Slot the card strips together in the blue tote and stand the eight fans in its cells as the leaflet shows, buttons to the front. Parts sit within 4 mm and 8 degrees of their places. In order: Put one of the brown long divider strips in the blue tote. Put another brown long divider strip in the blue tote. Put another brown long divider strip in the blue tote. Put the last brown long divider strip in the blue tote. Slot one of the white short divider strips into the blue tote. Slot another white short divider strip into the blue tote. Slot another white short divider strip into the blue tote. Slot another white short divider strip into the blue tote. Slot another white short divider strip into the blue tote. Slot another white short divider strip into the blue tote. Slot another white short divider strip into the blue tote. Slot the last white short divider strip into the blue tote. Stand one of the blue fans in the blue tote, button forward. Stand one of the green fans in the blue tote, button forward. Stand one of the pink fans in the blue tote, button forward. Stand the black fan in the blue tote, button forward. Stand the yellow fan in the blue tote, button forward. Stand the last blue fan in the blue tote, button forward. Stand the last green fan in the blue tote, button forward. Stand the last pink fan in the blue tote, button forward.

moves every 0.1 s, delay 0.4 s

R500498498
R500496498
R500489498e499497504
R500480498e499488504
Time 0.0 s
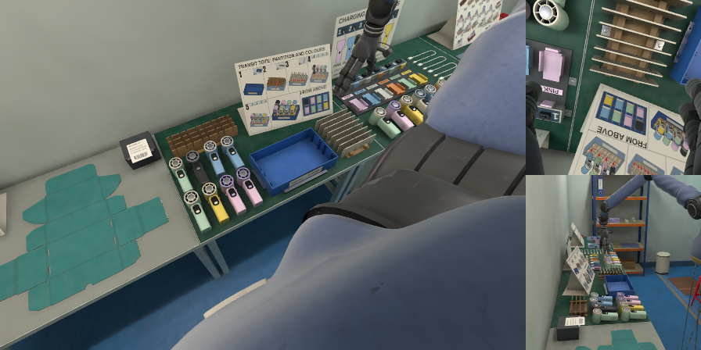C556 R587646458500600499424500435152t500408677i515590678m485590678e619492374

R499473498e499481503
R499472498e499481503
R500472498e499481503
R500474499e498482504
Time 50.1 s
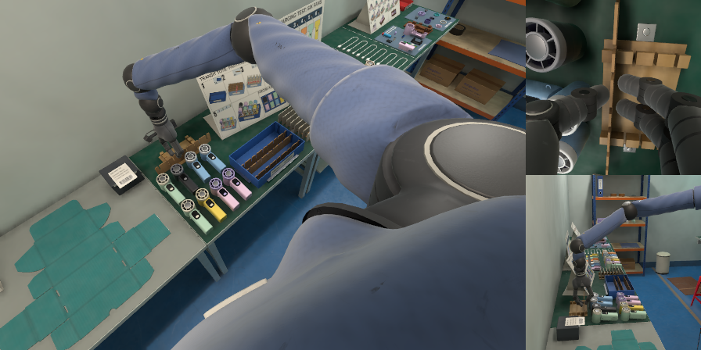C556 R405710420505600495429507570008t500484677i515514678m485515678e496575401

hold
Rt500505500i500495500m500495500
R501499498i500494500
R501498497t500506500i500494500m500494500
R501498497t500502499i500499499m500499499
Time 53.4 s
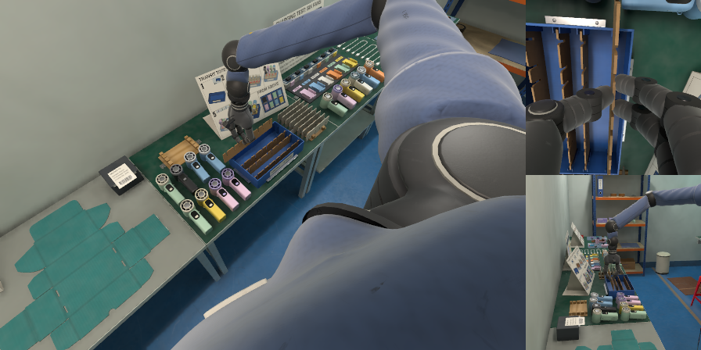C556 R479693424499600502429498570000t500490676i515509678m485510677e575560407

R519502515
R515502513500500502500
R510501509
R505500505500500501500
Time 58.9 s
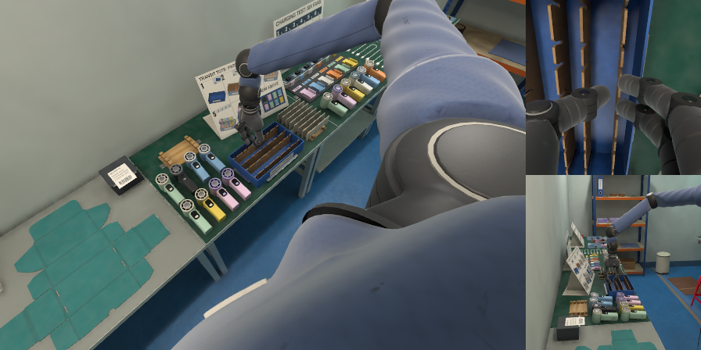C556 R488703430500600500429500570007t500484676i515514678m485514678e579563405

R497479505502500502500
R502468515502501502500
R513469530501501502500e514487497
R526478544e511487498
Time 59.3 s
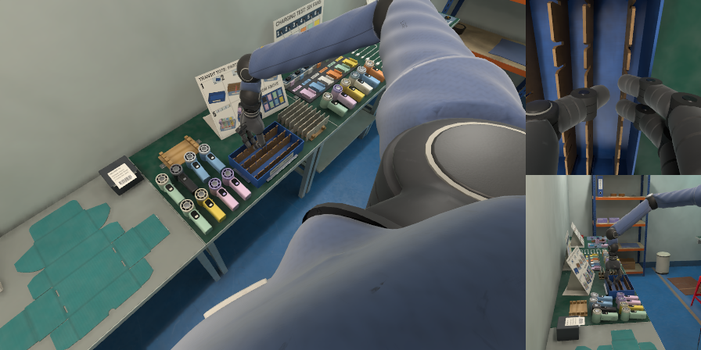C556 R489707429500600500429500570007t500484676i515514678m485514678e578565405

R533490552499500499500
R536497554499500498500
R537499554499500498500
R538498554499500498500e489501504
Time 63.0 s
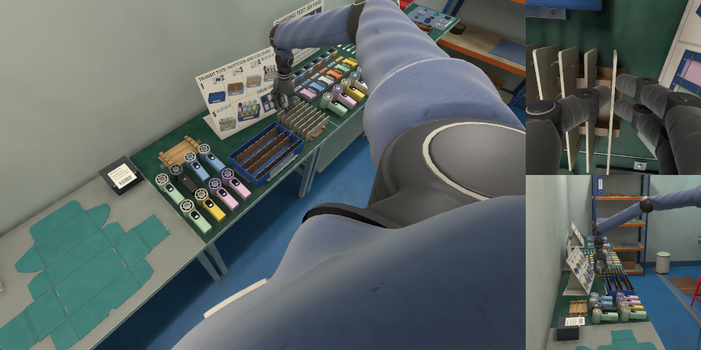C556 R525711489505600496429507570001t500487677i515511678m485511678e564570407

R500456490500491501500t500521489m500484492e517474500
R502454481500483501500m500484493e526471498
R505465473500476501500t500520490i500483492
R505479468499471501500
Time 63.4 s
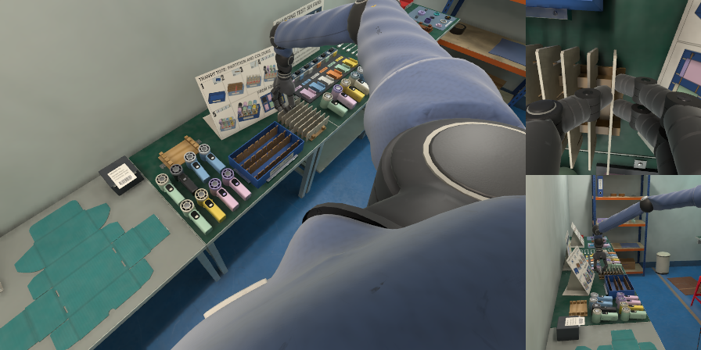C556 R525709489505600496429507570000t500489676i515509678m485509677e565568407

R506492466499469501500
R506497466499469502500
R506498466499469502500
R507497466499469502500e522492492
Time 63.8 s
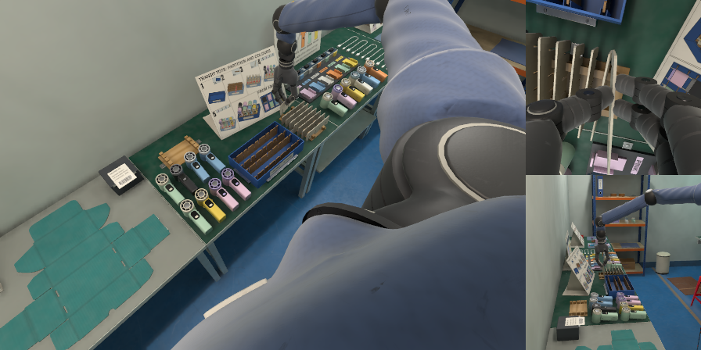C556 R525692483504600498415505553000t500490675i515509678m485509677e579555406

R507497465499470502500
R506498465499470502500
R506498465499470502500
R506498466499470502500
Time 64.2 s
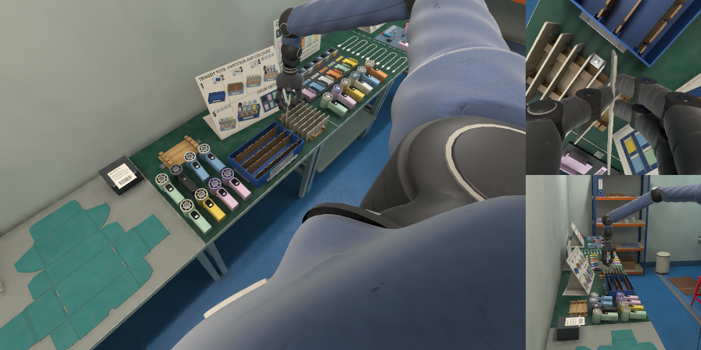C556 R528690470503600499401503511000t500490675i515509678m485509677e592551401

R507499468499471502500
R506501470500473501500
R504506475500478501500
R502510482499484501500e506510496
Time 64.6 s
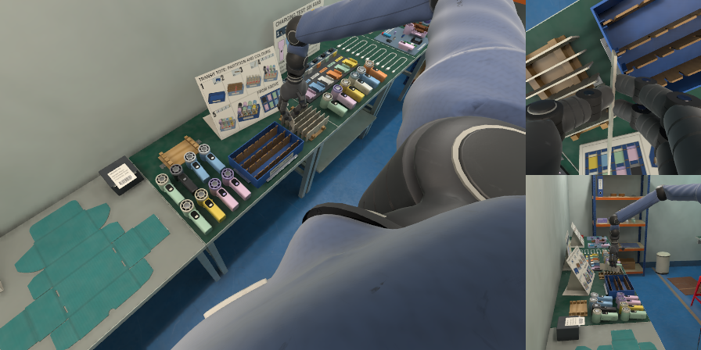C556 R530690456500600499406500467000t500490675i515509678m485509677e603549397

R501508490499492501500e502510499
Re500504500
hold
hold
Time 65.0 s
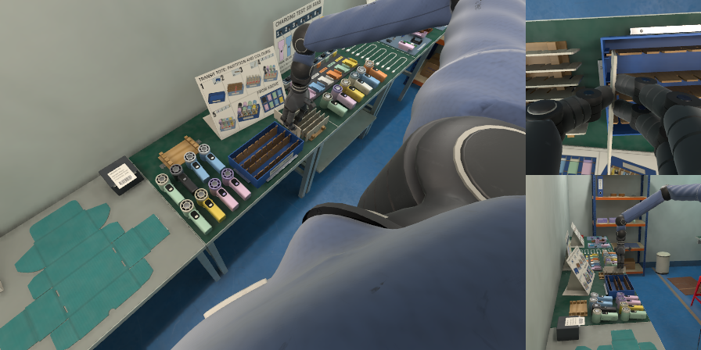C556 R532691444499600499425499434000t500490675i515509678m485509677e610549393

R500498498500500500500
hold
R500500498499500501500
R501502498497500502500
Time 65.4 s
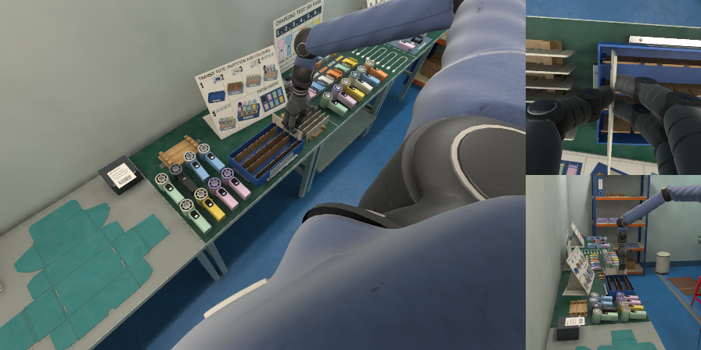C556 R533693442498600498430497429000t500490675i515509678m485509677e612550392

R501505499497501502500
R500507499
R499510499
R499511498
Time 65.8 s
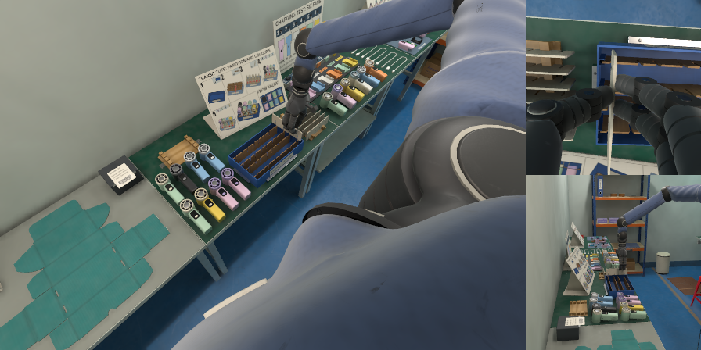C556 R533693442497600497430496429000t500490675i515509678m485509677e612550392

R500512498
R500511499
R500511499
R501510498
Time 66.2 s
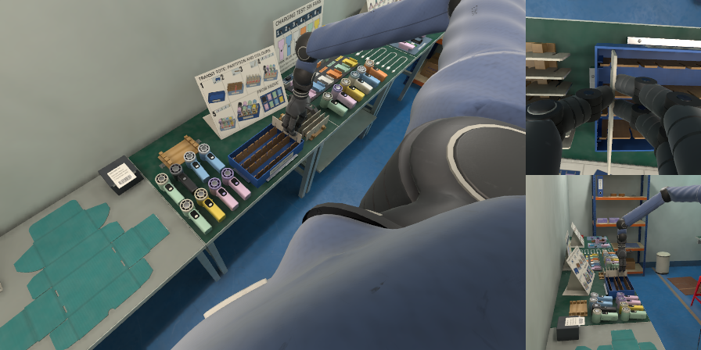C556 R533698442496600495429493430000t500490675i515509678m485509677e610551393

R500507498
hold
hold
R500498499
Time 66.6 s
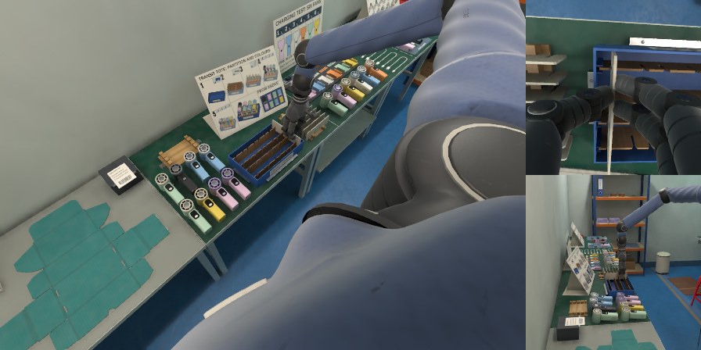C556 R533703442496600495429493430000t500490675i515509678m485509677e608553394

hold
Rt500510496i500491496m500492497
Rt500499500i500499500m500499500
Rt500499500i500501500m500501500
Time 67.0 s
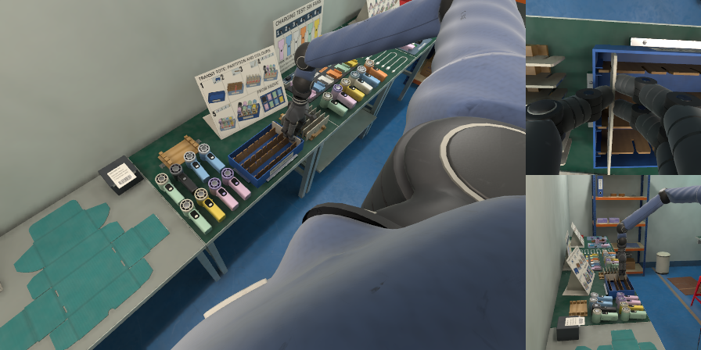C556 R533705442496600495429493430000t500490675i515509678m485509677e608554394

R500498498t500498500i500503500m500503500
Rt500499499
hold
hold
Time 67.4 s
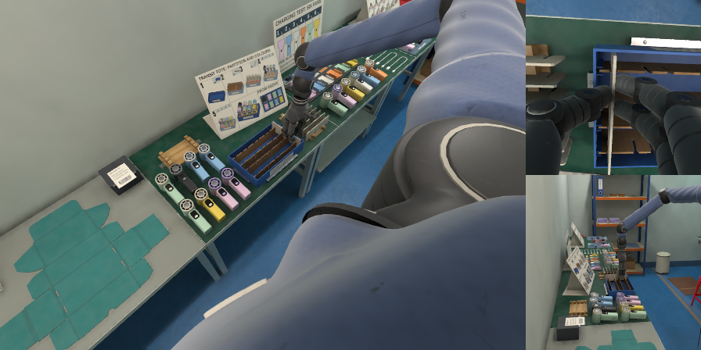C556 R533705442496600495429493430000t500488676i515509678m485510678e608554394

Rt500499501i500502500m500501500
R499494498502499499500
R497487496505499496500t500498501i500502500m500502500
R495485494505499496500
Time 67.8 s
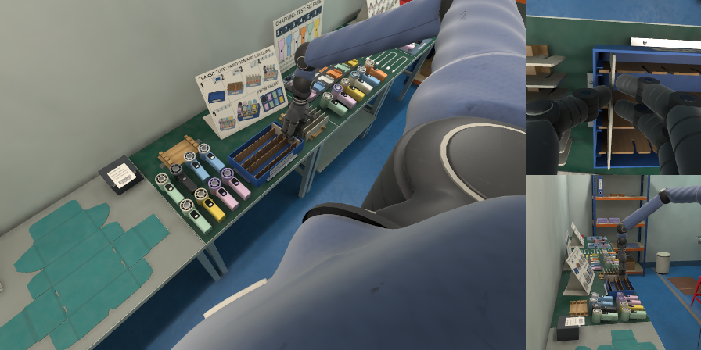C556 R533705442496600495429493430003t500486675i515512678m485512678e608554394

R492489491
R494500492
R496513495
R498517498e488506506
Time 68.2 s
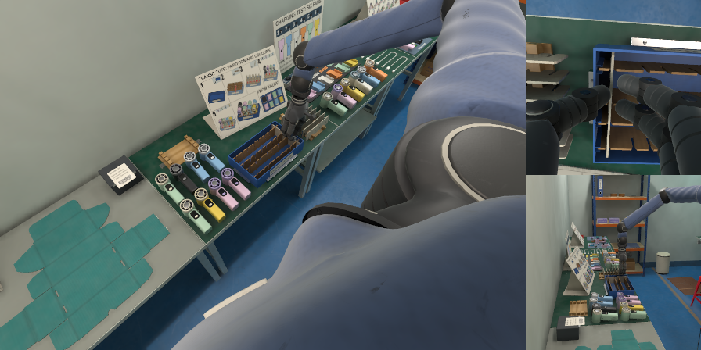C556 R532702441499600499430498429006t500485676i515514678m485514678e608553393

R499511498
R501496500500501500500
R505480504498503502500
R506470513497509503500
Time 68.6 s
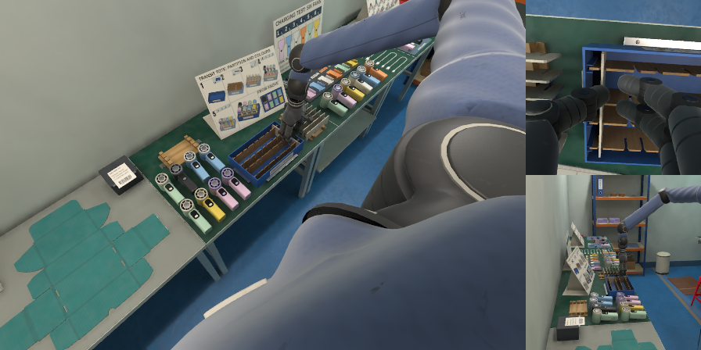C556 R530704439500600500430500428008t500484676i515514678m485514678e607554395

R506471521497518502500
R502478527498525500500
R500488529499528499500e485498508
R497495528500529498500
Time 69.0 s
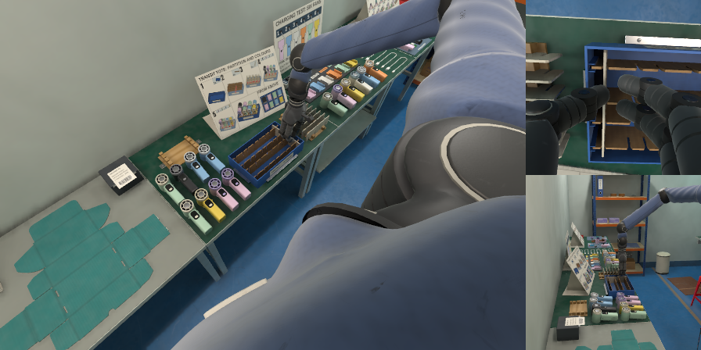C556 R531702441498600498428497431008t500484676i515514678m485515678e607554394

R496498527500529498500
R498499526501529498500
R498498526501530498500
R498498526501530497500
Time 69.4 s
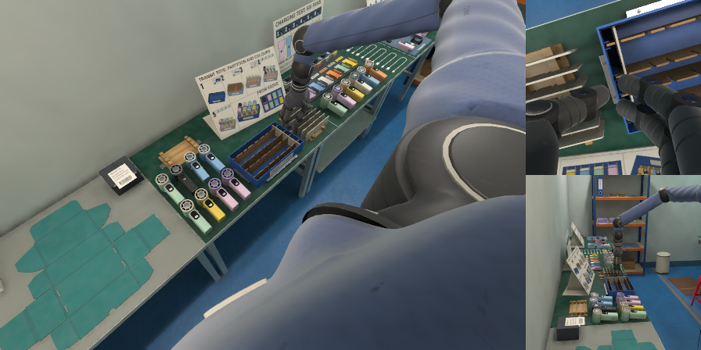C556 R532696452497600497408496461008t500484676i515514678m485515678e607553395

R497498526501529497500
R497499526501529498500e474507511
R497500526501529498500
R497502526501529498500
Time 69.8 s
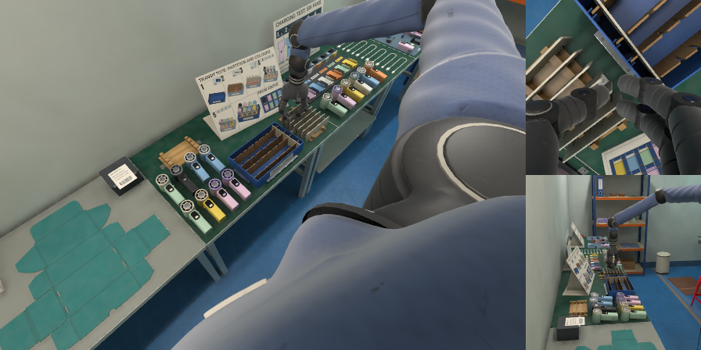C556 R531696464498600497400499503008t500484676i515514678m485515678e600555398

R498506524501527498500
R498511520501523498500
R498516514501517498500
R499514508501510499500
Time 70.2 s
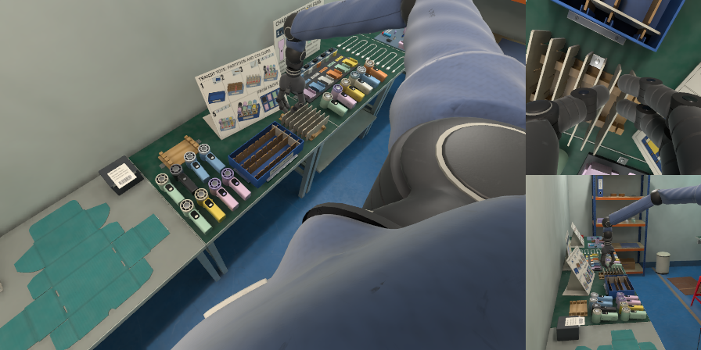C556 R530696476501600497410502544008t500484676i515514678m485515678e591556402

R500507502
hold
R500497498501500500500
hold
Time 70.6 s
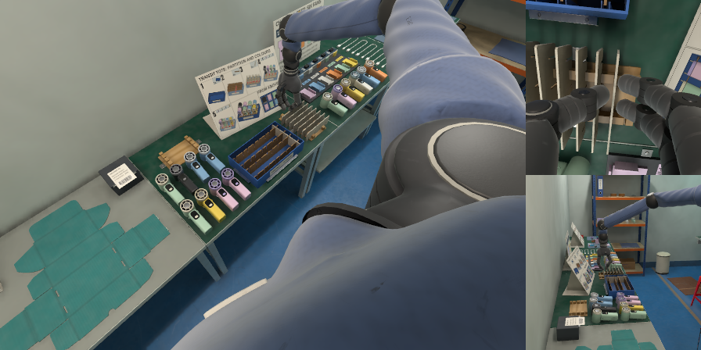C556 R529702484503600497428504569008t500484676i515514678m485515678e580563404

R500501499500500499500
R499508499499500498500
R499512499498500498500
R500512500
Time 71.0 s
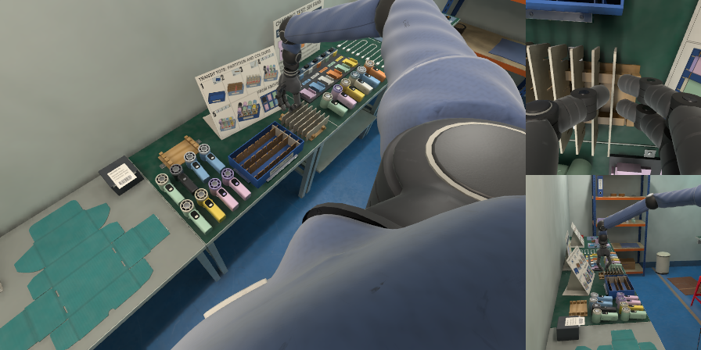C556 R529703484503600498429503570008t500484676i515514678m485515678e579564405

R499509500
R499507499
R500504498e488505502
hold
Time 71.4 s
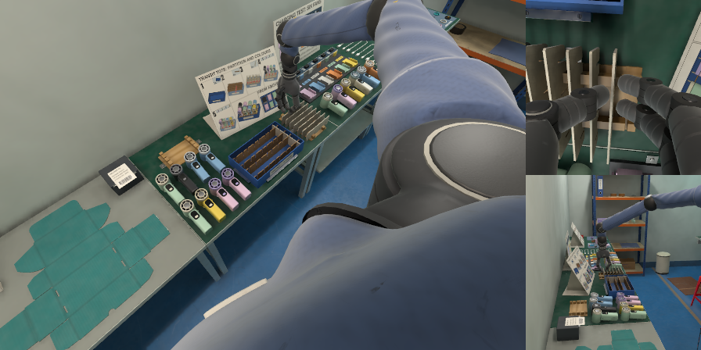C556 R529707485505600495429507570008t500484676i515514678m485515678e575566405

R499498499
hold
hold
hold
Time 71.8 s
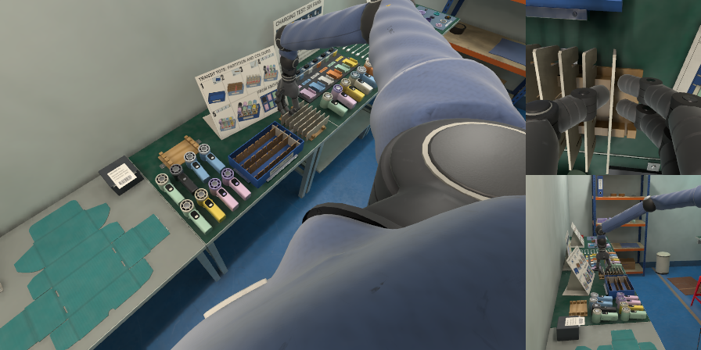C556 R529711485505600495429507570008t500484676i515514678m485515678e572568406

Rt500505500i500496500m500496500
R501498497
Rt500502500i500496500m500496500
R501498497t500498500i500495500m500496500
Ri500499500m500496500
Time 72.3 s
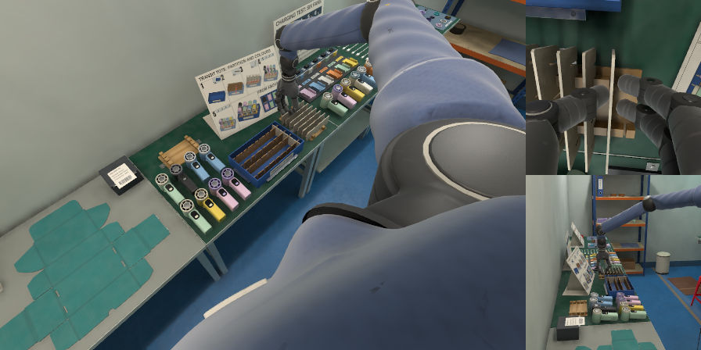C556 R529710485505600496429506570008t500484676i515514678m485515678e572568406

R501495498t500505498i500498499m500498499
R500482499t500515494i500493497m500493497
R499468498500498500500t500523489i500486493m500488493
R497456490500491500500t500522489i500483492m500484492
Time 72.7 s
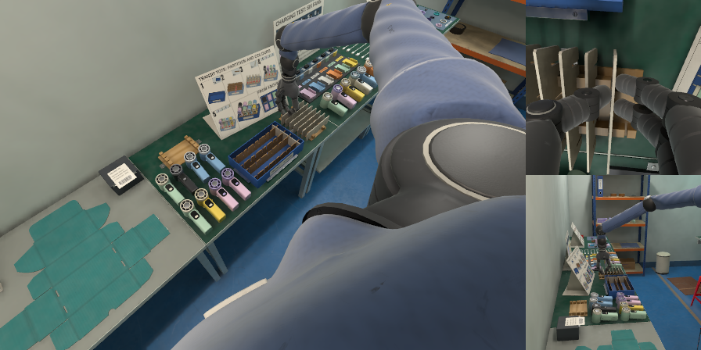C556 R529710485505600496429506570002t500486677i515510678m485511678e572568406

R496454480500483501500
R497465472500476501500
R498480466499472502500i500483492e523484493
R497492464499469502500
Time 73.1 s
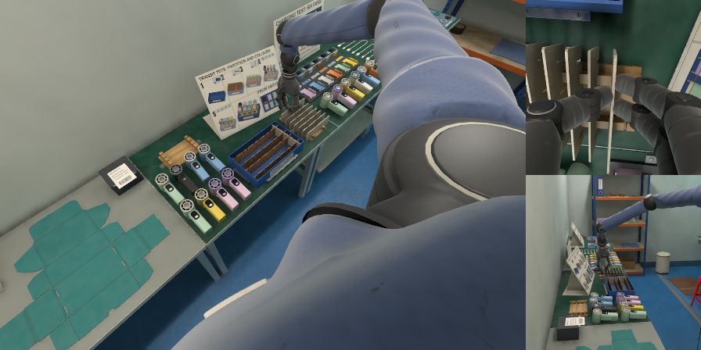C556 R529704484505600496428506569000t500489676i515509678m485509678e576564405

R497496464499469502500
R498499463499469501500
R498498464499469501500
R497498463499469502500
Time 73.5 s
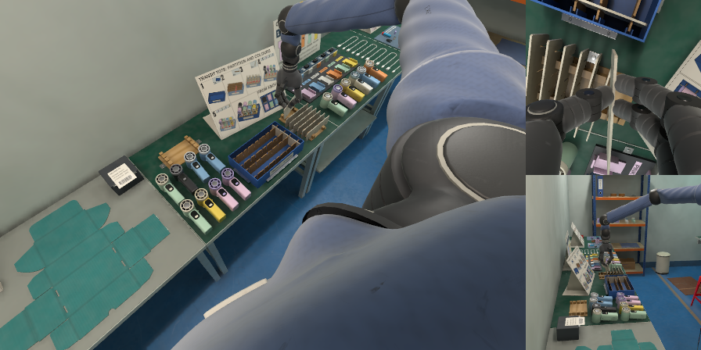C556 R528691475504600498410504544000t500490675i515509678m485509677e588555403

R498497463500470502500
R498498463500470502500e517497492
R498498464499470502500e514497493
R498499466499470502500e513498493
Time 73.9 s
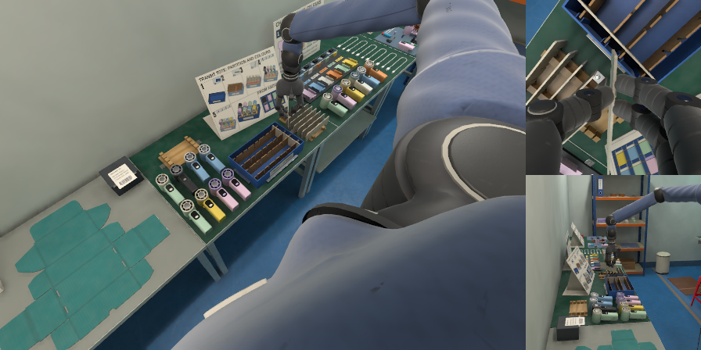C556 R527691460503600499400503500000t500490675i515509678m485509677e598553399

R498500469499473502500
R498507474499479501500
R499512481499485501500
R500508489500492501500
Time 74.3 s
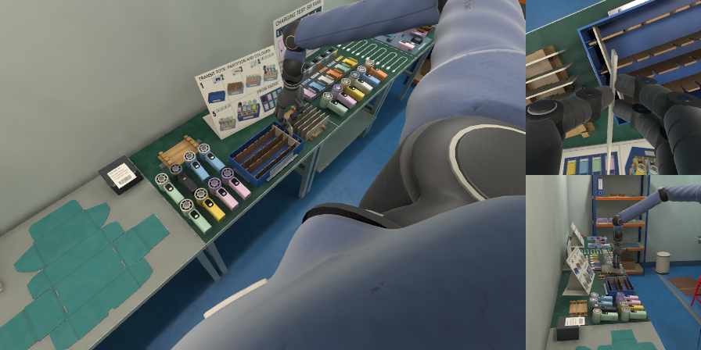C556 R526689446500600500410500457000t500490675i515509678m485509677e606550395

hold
R500498498500500500500
hold
R500499499
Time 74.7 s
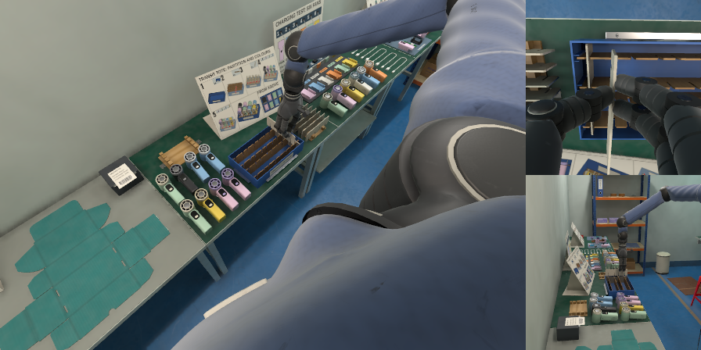C556 R525693435498600499428498431000t500490675i515509678m485509677e609551394

R501501499498500502500
R502503500496500504500
R502506500
R500509499
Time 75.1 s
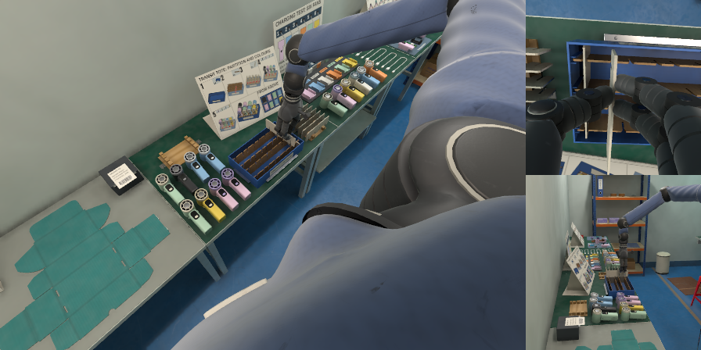C556 R525694434498600499430498429000t500490675i515509678m485509677e609551393

R499512498
R499514499
R500515499
R500515498e492505504
